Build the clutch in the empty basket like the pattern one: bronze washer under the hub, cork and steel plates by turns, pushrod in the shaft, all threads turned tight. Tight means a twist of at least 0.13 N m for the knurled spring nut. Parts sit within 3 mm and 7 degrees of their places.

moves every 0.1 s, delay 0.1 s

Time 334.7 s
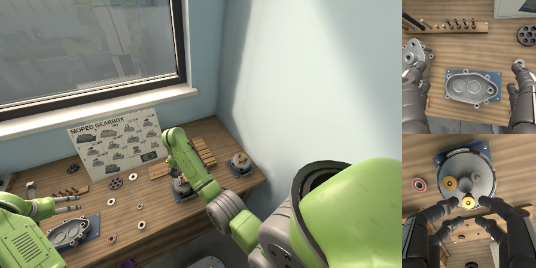C547 R481677347500600500403500476029t518477646i518523646m482519646r482481646e526630285 L367660297471591531590515542126t518574647i518426647m482426647r482574647e441627230

R497499497500469500500m500502500
R496500497500468500500
R497500497500473500500
R499500498500480500500
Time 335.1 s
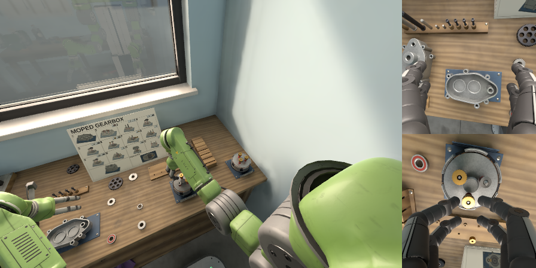C547 R480677346500600500420500440027t518479646i518522646m482521646r482479646e525629285 L367660297471591531590515542126t518574647i518426647m482426647r482574647e441627230

R500499498500489500500
R500499499500496500500
R501500499
hold
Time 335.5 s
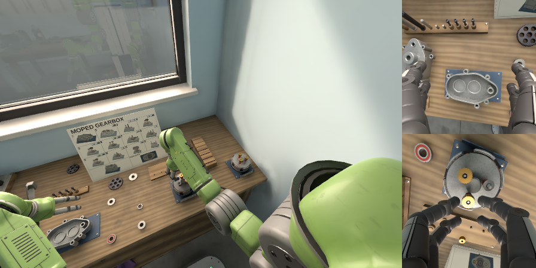C547 R479677346500600500429500430026t518479646i518521646m482521646r482479646e525628285 L367660297471591531590515542126t518574647i518426647m482426647r482574647e441627230

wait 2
Rt500504500i500496500m500495500r500504500
hold
R501499499i500496500m500495500r500504500
Rt500503500i500496500m500495500r500504500
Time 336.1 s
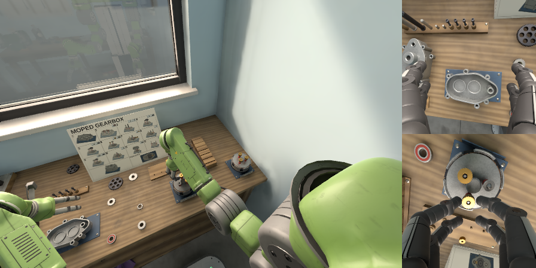C547 R479677346500600500429500430019t518483646i518518646m482517647r482483646e525628285 L367660297471591531590515542126t518574647i518426647m482426647r482574647e441627230

Rt500503500i500496500m500495500r500504500
Rt500501500i500496500m500495500r500504500
Rt500498500i500501500m500495500r500504500
Ri500501500m500495500r500504500
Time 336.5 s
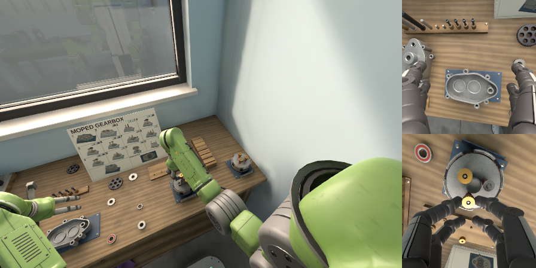C547 R479677345500600500429500430017t518483646i518516647m482512647r482487646e525628285 L367660297471591531590515542126t518574647i518426647m482426647r482574647e441627230

R501499500t500499500m500495500r500504500
Rm500495500r500505500
Rm500496500r500505500
Rr500505500
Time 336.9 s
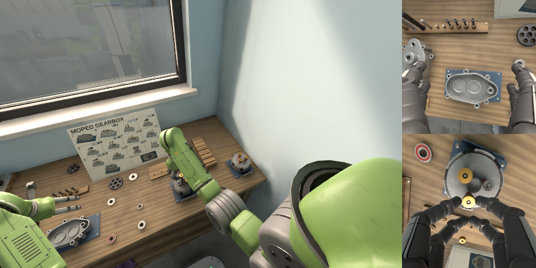C547 R479677346500600500429500430019t518482646i518517647m482506647r482492647e525628285 L367660297471591531590515542126t518574647i518426647m482426647r482574647e441627230

Rt500504499i500493498m500493497r500506497
Rt500514495i500479492m500479489r500519490
Rt500522490i500468483m500468479r500530481
Rt500523488i500466480m500466476r500532478
Rr500533478
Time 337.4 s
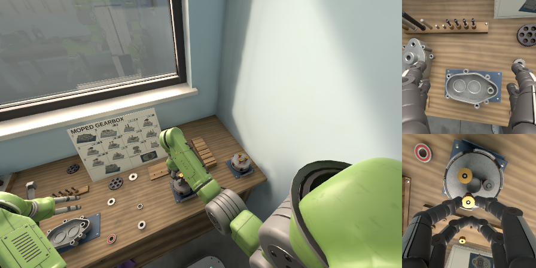C547 R479677346500600500429500430012t518486645i518514646m482504646r482494646e525628285 L367660297471591531590515542126t518574647i518426647m482426647r482574647e441627230

Ri500467481m500467477
Rt500522489
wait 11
R501499499500502500500
R502499500500506500500
R502499500500509500500
R502499500500510500500
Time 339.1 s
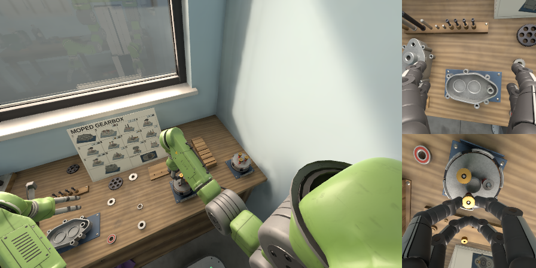C547 R479677346500600500425500434012t518486645i518514646m482504646r482494646e525628285 L367660297471591531590515542126t518574647i518426647m482426647r482574647e441627230

R502499500500511500500
R502499500500511500500
R502499500500508500500
hold
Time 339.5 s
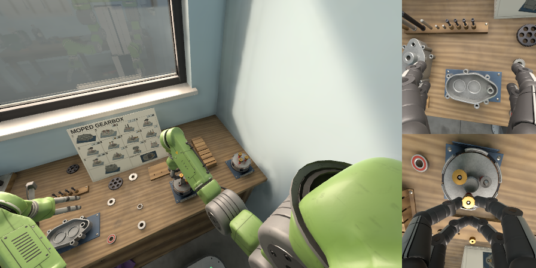C547 R480677346500600500416500446012t517485645i518514646m482504646r482494646e525629285 L367660297471591531590515542126t518574647i518426647m482426647r482574647e441627230

hold
R502499500500505500500
R502499500500508500500
R502499500500510500500
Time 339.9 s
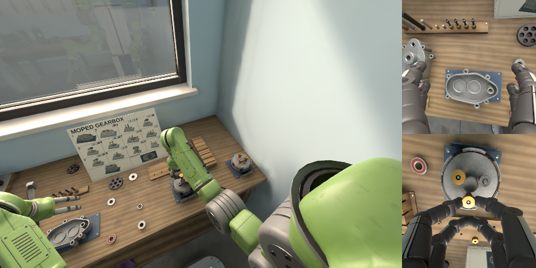C547 R480677346500600500413500451012t517486645i518514646m482504646r482494646e525629285 L368660297471591531590515542126t518574647i518426647m482426647r482574647e441627230

R502499499500510500500
R503499499500510500500
R503499499500509500500
R502499499500506500500
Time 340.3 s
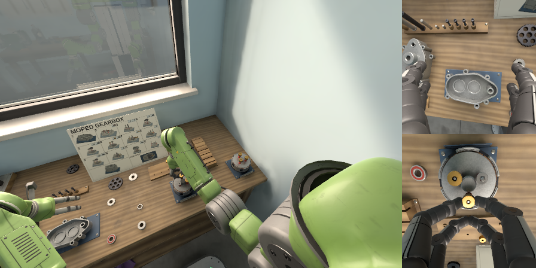C547 R481677346500600500407500464012t517486645i518514646m482504646r482494646e525630285 L368660297471591531590515542126t518574647i518426647m482426647r482574647e441627230

hold
Ri499467481
Ri499467480
R501499499501501500500i499466480
R501499499501504500500i499466480
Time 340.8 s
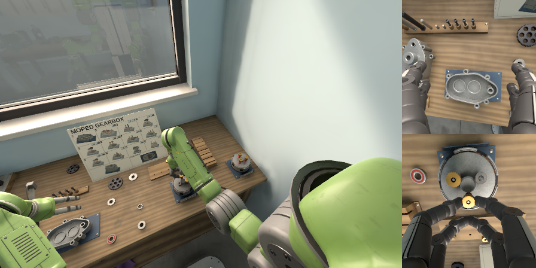C547 R481677347500600500406500466012t517486645i518514646m482504646r482494646e525630285 L367660297471591531590515542126t518574647i518426647m482426647r482574647e441627230

R502499499500508500500i499467481e500498501
R503499499500510500500i498467481
R503499500500510500500t502522489i498467481
R502499500500510500500i498467481
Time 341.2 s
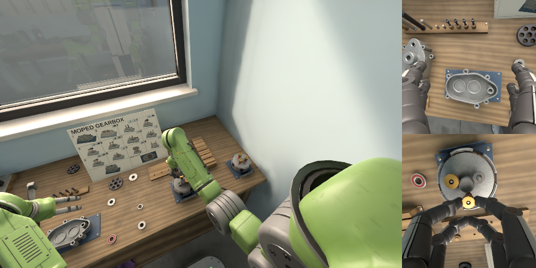C547 R481678347500600501403501476012t517486645i518514646m482504646r482494646e525631285 L367661297471591531590515542126t518574647i518426647m482426647r482574647e441627230

R502499500500509500500i498466480
R502499499500506500500i498467481
Ri498467481
Ri498466480
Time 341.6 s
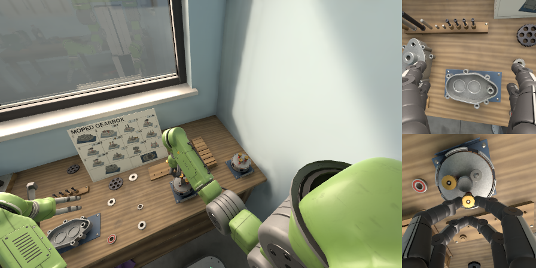C547 R482678347501600501401501486012t518486645i518514646m482504646r482494646e526631285 L368661297471591531590515542126t518574647i518426647m482426647r482574647e441627229

Ri498467481
R501499497500501500500i498467481
R502499497500504500500i498467481
R502499497500507500500i498467481
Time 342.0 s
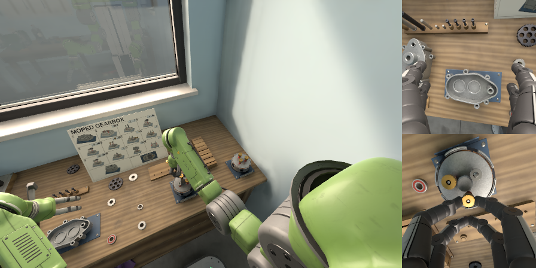C547 R482678347501600501401501489012t518486645i518514646m482504646r482494646e526631285 L368661297471591531590515542126t518574647i518426647m482426647r482574647e441627229

R502499498499509500500i498467480
R503499497499510500500i498467481
R503499497500510500500i498467481
R502499497500509500500i498467481
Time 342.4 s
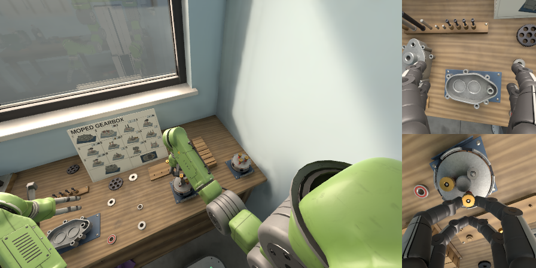C547 R482678347501600500400501500012t518486645i518514646m482504646r482494646e526632285 L368661297471591531590515542126t518574647i518426647m482426647r482574647e441627229

R502499497500506500500i498467481
Ri498467481
Ri498467481
Ri498467481
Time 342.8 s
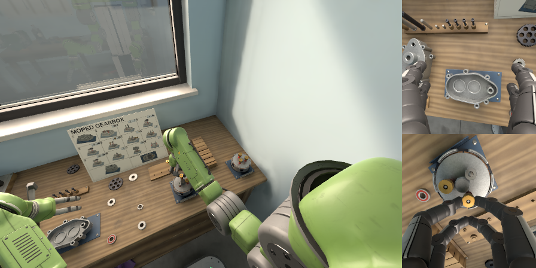C547 R483678347501600501400501507012t518486645i518514646m482504646r482494646e526632285 L368660297471591531590515542126t518574647i518426647m482426647r482574647e441627229

Rt500517492i498474487m500474484r500525485
Rt500506498i499491497m500490496r500509496
Rt500499500i500501500m500501500r500499500
Rt500499500i500501500r500499500
Rt500499500i500501500m500501500r500499500
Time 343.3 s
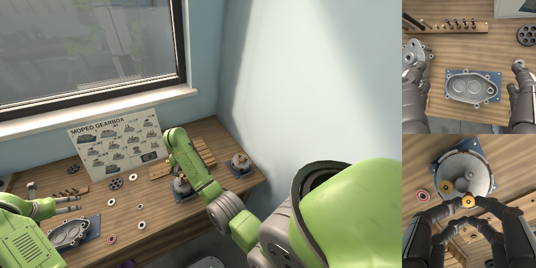C547 R483678347501600501400501507016t518484646i518516646m482506647r482492646e526632285 L367661297471591531590515542126t518574647i518426647m482426647r482574647e441627230

Rt500498500i500501500m500502500r500499500
Rt500494500i500505500m500507500r500494500
R501498499t500492500i500507500m500513500r500488500
R501495499t500495501i500505500m500513500
R500488500t500499501i500501500
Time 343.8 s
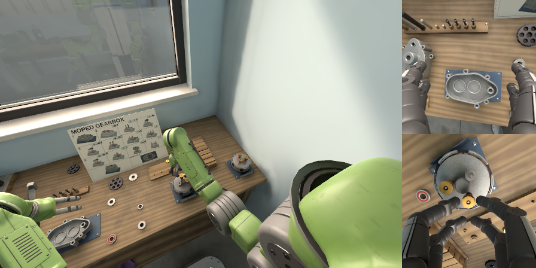C547 R483678347501600500400501507026t518478646i518520647m482512647r482486646e526632285 L367661297471591531590515542126t518574647i518426647m482426647r482574647e441627230

R498482502501497500500t500502500m500505500
R491485510503486501500t500503500r500498500
R482494518505473501500
R472505527508459502500
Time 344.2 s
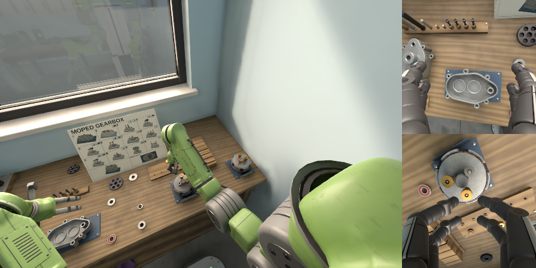C547 R481672349500600502400500499028t518478646i518521646m482521647r482479647e524629287 L367660297471591531590515542126t518574647i518426647m482426647r482574647e441627230

R466514533510450504500
R464519536510445507500
R466520536509444509500
R470520534508447511500
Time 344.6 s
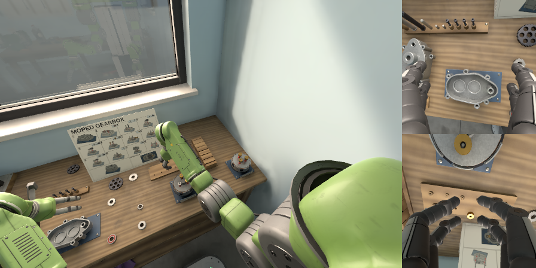C547 R466678364488599511430499429026t518479647i518521646m482521647r482478647e518628297 L368661297471591531590515542126t518574647i518426647m482426647r482574647e442627230

R473519530506452511500
R482516522504465508500
R490511513503480506500
R496506505502491503500
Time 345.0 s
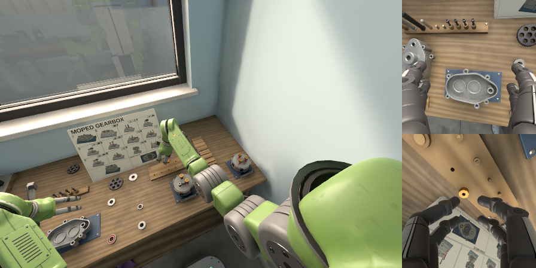C547 R455685374472596505479499402026t518479647i518521646m482521647r482478647e514624306 L368660297471591531590515542126t518574647i518426647m482426647r482574647e441627229

hold
hold
hold
R501503500e500506502 Le498506502
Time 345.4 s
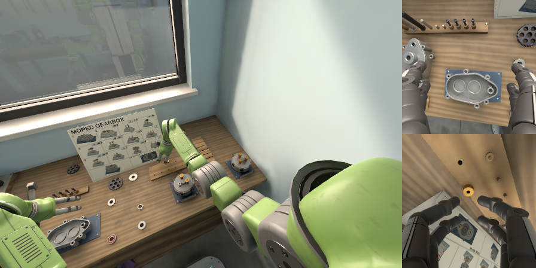C547 R454687376470595504487500401026t518479647i518521646m482521647r482478647e514623308 L368660297471591531590515542126t518574647i518426647m482426647r482574647e442627229

R501508500e500508502
R501513499
R501513500
R502511498
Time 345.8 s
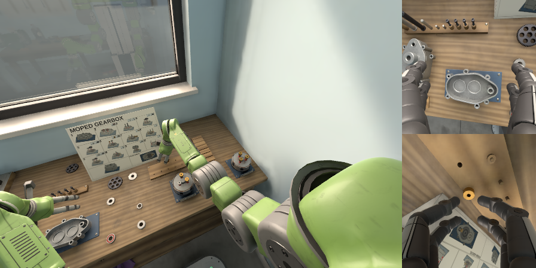C547 R454688376469595504487500401026t518479647i518521646m482521647r482478647e514623308 L367658297471591531590515542126t518574647i518426647m482426647r482574647e441627230

R502506499
hold
hold
Ri500501500
